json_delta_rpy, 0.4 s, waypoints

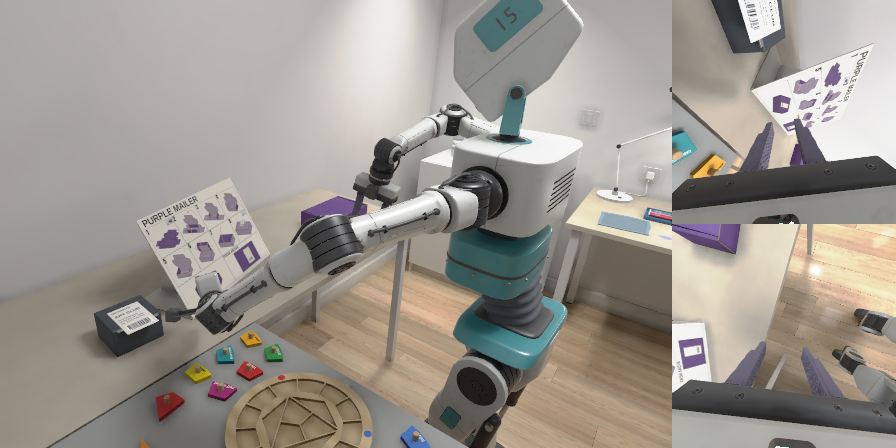R 444 21 179, 20 4 -98, -96 -21 -21, 66. L 552 503 124, 79 -49 -37, 42 -3 91, 38. Base. Camera -278 1029 734, 59 -70 -40, -76 -65 4

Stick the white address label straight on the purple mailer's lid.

{"right": {"position": {"x": 0.2, "y": 0.1, "z": 0.1}}, "left": {"position": {"x": 10.0, "y": 158.5, "z": -36.1}, "rotation": {"roll": 13.6, "pitch": 3.9, "yaw": 25.3}}}
